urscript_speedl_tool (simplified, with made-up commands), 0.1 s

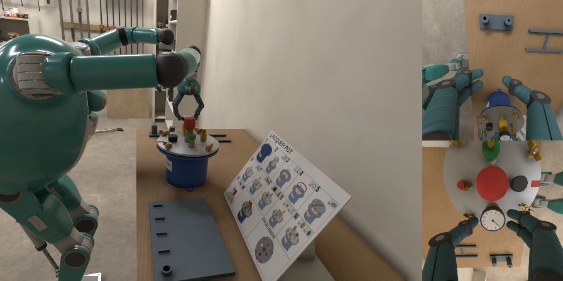R -67 309 1033, 0 100 -2, -96 0 -28, 50, tips 0 -34 146, 12 33 147, -12 33 147. L -200 259 1288, 1 100 0, 97 -1 25, 33, tips 0 26 146, 12 -24 147, -12 -25 147. Base. Camera 561, 3 37 93, 100 -9 0

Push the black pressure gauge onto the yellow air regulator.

right: speedl(in_tool([0.002, 0.000, -0.060, 0.00, 0.00, 0.00]), a=5)
right: rq_move(153)
right: set_thumb([0.000, 0.000, 0.000])
right: set_index([0.000, 0.000, 0.000])
right: set_middle([0.000, 0.000, 0.000])
left: speedl(in_tool([0.000, 0.000, 0.000, 0.00, 0.00, 0.00]), a=5)
left: rq_move(189)
left: set_thumb([0.000, 0.000, 0.000])
left: set_index([0.000, 0.000, 0.000])
left: set_middle([0.000, 0.000, 0.000])
set_base([0.000, 0.000, 0.00])
